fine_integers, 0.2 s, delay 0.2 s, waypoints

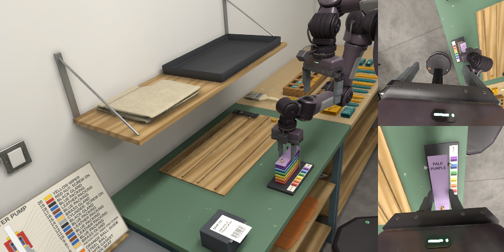R 489 -184 115, 0 -1 -100, -42 91 -1, 39. L 512 -5 445, 0 0 -100, 0 -100 0, 110. Base. Camera 1275 714 909, -35 -81 -47, -88 45 -13
48869,-18443,11539,6744,-30669,88,3880,51196,-499,44531,-31396,16,40,11000,0,0,0

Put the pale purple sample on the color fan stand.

48910,-18384,11051,6764,-30663,88,2921,51193,-550,44532,-31404,15,25,11000,24,7,0
